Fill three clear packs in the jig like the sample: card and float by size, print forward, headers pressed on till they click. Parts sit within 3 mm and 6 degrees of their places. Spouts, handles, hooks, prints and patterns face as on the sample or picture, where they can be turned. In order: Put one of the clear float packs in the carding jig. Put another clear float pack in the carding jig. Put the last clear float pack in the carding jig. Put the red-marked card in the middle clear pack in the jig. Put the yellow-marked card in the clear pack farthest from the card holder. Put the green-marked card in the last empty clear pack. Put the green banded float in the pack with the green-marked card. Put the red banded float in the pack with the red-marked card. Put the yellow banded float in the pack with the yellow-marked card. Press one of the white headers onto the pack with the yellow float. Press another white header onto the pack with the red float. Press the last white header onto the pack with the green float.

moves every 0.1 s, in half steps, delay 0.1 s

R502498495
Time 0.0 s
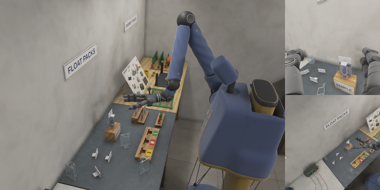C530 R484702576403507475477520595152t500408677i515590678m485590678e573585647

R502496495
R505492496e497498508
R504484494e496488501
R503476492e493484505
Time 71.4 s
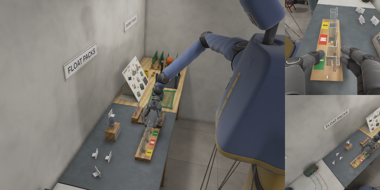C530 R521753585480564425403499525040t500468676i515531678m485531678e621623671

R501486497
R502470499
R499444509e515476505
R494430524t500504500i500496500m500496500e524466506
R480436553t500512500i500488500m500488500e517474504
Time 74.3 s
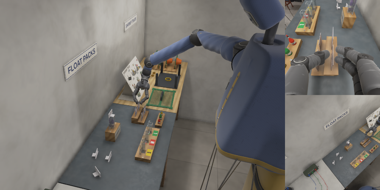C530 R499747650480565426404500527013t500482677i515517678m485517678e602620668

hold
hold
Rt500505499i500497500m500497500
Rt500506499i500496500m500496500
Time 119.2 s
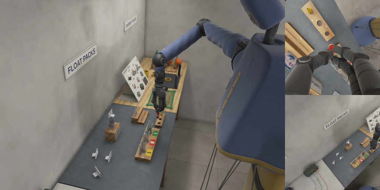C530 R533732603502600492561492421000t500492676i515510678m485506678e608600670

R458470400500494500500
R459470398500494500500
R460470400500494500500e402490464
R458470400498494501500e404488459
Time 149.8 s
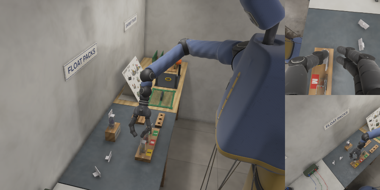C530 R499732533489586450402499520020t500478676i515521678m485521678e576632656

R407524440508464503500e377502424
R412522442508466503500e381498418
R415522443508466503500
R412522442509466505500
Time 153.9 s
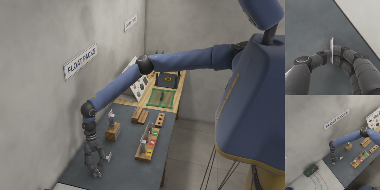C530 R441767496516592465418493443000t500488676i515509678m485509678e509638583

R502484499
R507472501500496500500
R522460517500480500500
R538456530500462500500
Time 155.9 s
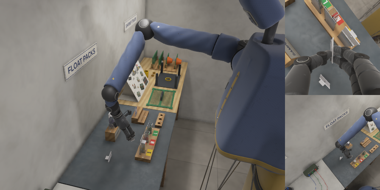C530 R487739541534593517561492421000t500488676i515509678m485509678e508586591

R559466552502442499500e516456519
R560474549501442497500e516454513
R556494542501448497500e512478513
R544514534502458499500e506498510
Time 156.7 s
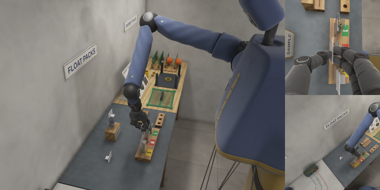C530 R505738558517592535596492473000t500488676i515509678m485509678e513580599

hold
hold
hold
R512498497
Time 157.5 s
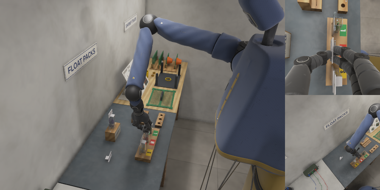C530 R510739558517592535596492473000t500488676i515509678m485509678e514583601

hold
hold
hold
R501502497
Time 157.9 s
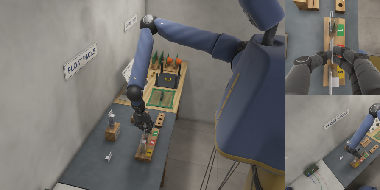C530 R511739558519592534596491472000t500488676i515509678m485509678e514583601

R502504499
R502506499
R501504497
R501504497
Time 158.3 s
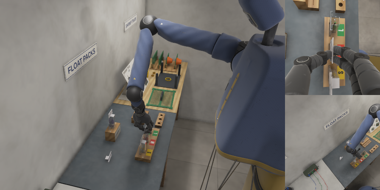C530 R511741558519592534596491472000t500488676i515509678m485509678e514584601

R501502497
hold
hold
hold
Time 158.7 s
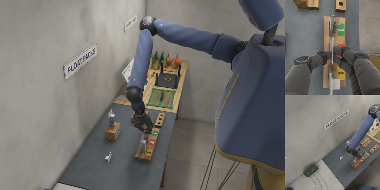C530 R511742558519592534596491472000t500488676i515509678m485509678e514585601

R501500497
R501504497
R501508497
R501512497
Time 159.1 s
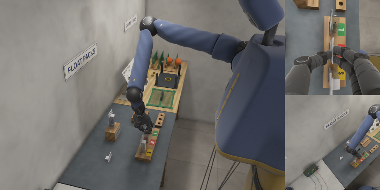C530 R511742558519592534596491472000t500489676i515509678m485509678e514585601

R501516497
R503516497
R504512499
R504510499
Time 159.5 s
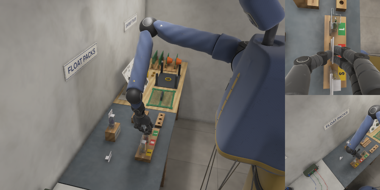C530 R511743558519592534596491472000t500489675i515509678m485509678e513586601

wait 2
R504512499
R504514499
R504516499
R504518499e502526510
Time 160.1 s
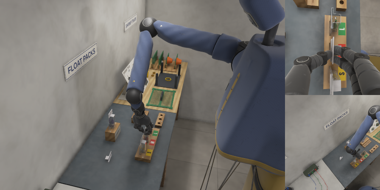C530 R511744558519592534596491472000t500489675i515509677m485509677e513587601

Re503528512
hold
hold
hold
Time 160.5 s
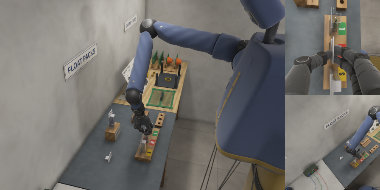C530 R511744558519592534596491472000t500489675i515509677m485510678e513589602

R504506499
R504498499
R504490499
R504484499t500504499i500496499m500495499
R503482497t500502499i500499499m500499499
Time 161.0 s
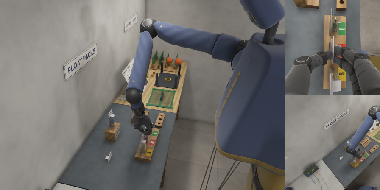C530 R511744558519592534596491472000t500488676i515509678m485510678e514588602

R503486497t500500499i500501500m500501500
R503490497t500499500i500502500m500503500
R501494497t500497500i500503500m500504500
Rt500496500i500504500m500505500
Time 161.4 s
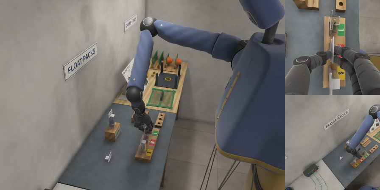C530 R511741558519592534596491472002t500487676i515511678m485512678e514586603

Rt500495500i500506500m500506500
Rt500496500
R503496497i500504500
Rt500498500
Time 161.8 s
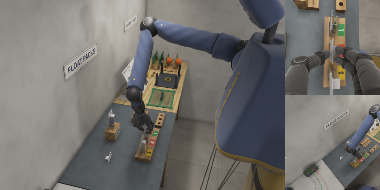C530 R511741558519592534596491472012t500482676i515516678m485517678e514586603

R501494497t500496500i500504500m500503500
R501484497i500503500
R499468496
R492444490501498502500
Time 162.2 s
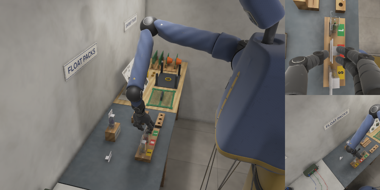C530 R511740558519592534596491472018t500479676i515520678m485520678e515585603

R478438483503498501500e497454482
R450464466506498500500
R426504450507496497500
R416534441507494497500
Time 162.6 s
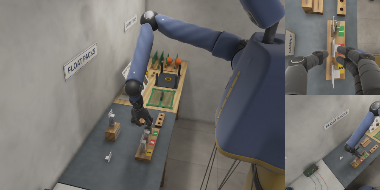C530 R504730553518591537596492473020t500478676i515520678m485521678e511579594

R416544445508494499500
R422548449508496499500
R422548449507496501500e460550406
R421548448507494501500e464552398
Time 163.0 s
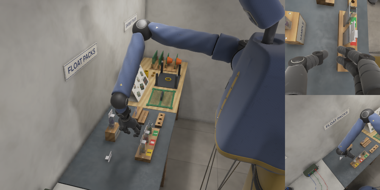C530 R486740542519589542597491476020t500478676i515520678m485521678e501589574

R420548446507494501500e469558394
R418548446507494501500
R422546449507496501500
R426544454508496503500
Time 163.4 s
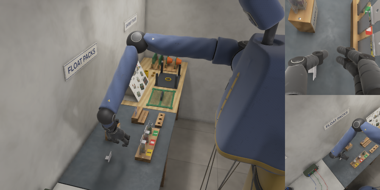C530 R469750531518587547597492479020t500478676i515520678m485521678e496601552

R439538462507496501500
R458524471505496502500
R478512483
R491504493
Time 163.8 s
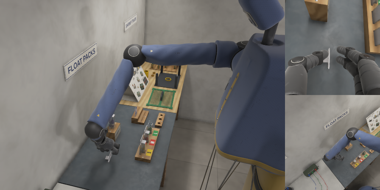C530 R458757524517585551598492480020t500478676i515520678m485521678e495609540

R498500501501498502500
hold
R502498499
R501500497
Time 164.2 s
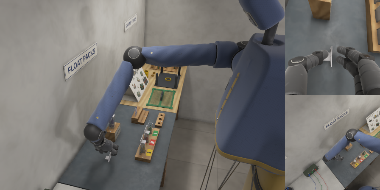C530 R456758523516584551598493481020t500478676i515520678m485521678e495610538

R503506497
R503516497
R502530495500502500500
R502536495
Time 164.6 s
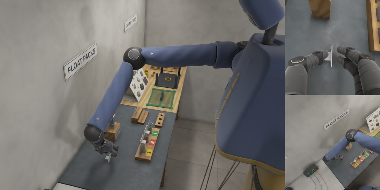C530 R456760523516584551598493481020t500478676i515520678m485521678e495611538

R505532496
R501518497
hold
R502500499
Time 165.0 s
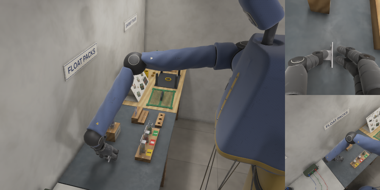C530 R456767523516584551598493480020t500478676i515520678m485521678e495618536

Rt500501500i500498500m500498500
Rt500504500i500495500m500495500
hold
Rt500504500i500495500m500495500
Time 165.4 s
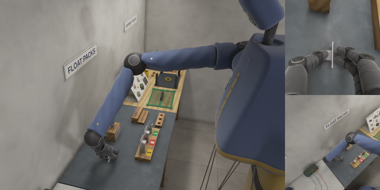C530 R457767523516585551598493480018t500479676i515519678m485519678e495618536

Rt500504500i500495500m500495500
Rt500504500i500495500m500495500
Rt500504500i500495500m500495500
Rt500504500i500495500m500495500
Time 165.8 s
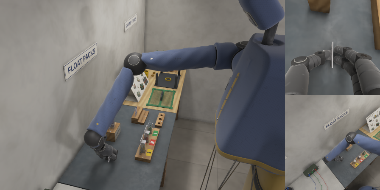C530 R456767523516585551598493480007t500484676i515513678m485513678e495617536

Rt500504501i500495500m500495500
Rt500504501
Rt500501499i500498499m500498499
Rt500504498i500496498m500496498
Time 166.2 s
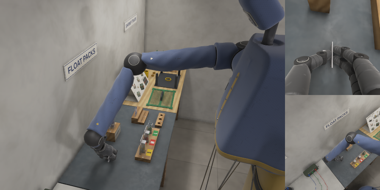C530 R456767523516585551598493480000t500487677i515509679m485509679e495617536

Rt500506496i500495497m500495497
hold
Rt500507497i500494498m500495498
hold
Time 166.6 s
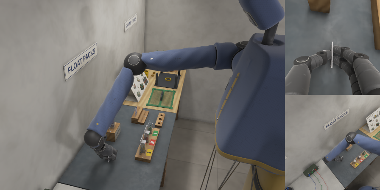C530 R456767523516585551598493480000t500488676i515508678m485508678e495617536

hold
R501484497
R504466499e498476501
R505440502500506500500e498454512
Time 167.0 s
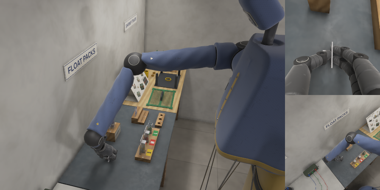C530 R456766523516585551598493480000t500488676i515508678m485508678e495617536

R509420507500514500500
R519418520500532500500
R527428535500548500500e503458551
R532452541499556498500e503468546
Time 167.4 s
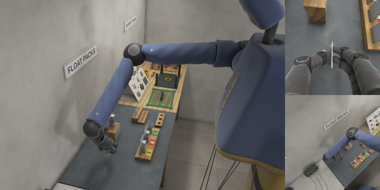C530 R458752525521585549595494469000t500488676i515508678m485508678e495605543

R532468541499560498500e504470542
R536482542499560498500e509492555
R534484542499560498500e513506577
R534490542499560498500e515508580
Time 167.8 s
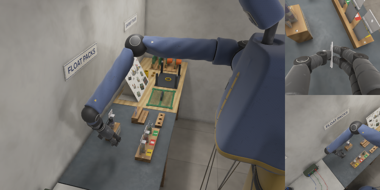C530 R465744533538585536575494434000t500488676i515508678m485508678e496598555

R535492544499560498500e519502581
R534486542499558498500e526500587
R536490542499558498500
R537492539500558500500
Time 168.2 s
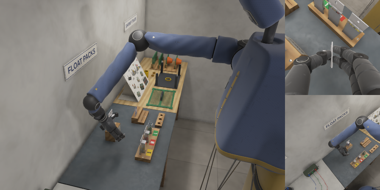C530 R472743543550585516541494409000t500488676i515508678m485508678e501597574

R535488544500560500500
R537490543499560498500
R536490542499558498500
R538490541500558500500
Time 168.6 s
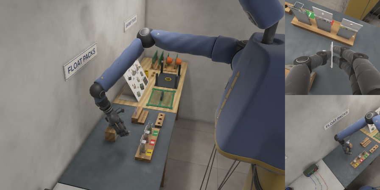C530 R479741551552585494499494400000t500488676i515508678m485508678e512601600

R538490541498558501500e589522620
R539490543498558501500
R539490543497558499500
R540490540499558498500
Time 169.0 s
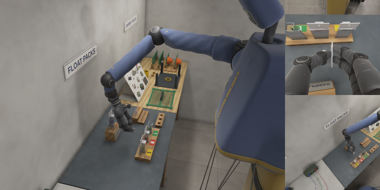C530 R487740560545585473458494409000t500488676i515508678m485508678e531605626

R538490541500558500500
R540490540498558501500e622522591
R540490540498558501500
R542490539498558501500
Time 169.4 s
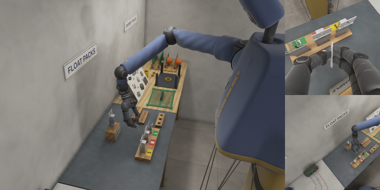C530 R494738568530585457425494434000t500488676i515508678m485508678e555610648

R541490538500558500500e638534565
R539490538500558500500
R540492540498558501500
R539490538498558501500
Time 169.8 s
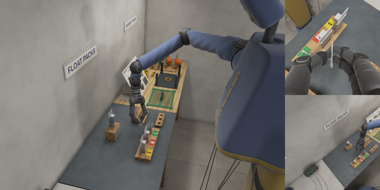C530 R502737577510585449404494472000t500488676i515508678m485508678e584616662

R538490536498558501500
R537494533498554501500
R533500530500548500500
R523510519500532500500e559498509
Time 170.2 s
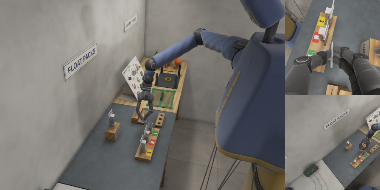C530 R509736585488585448401494512000t500488676i515508678m485508678e611617670

R512518508501518502500
R503512501
R504504499500502500500
hold
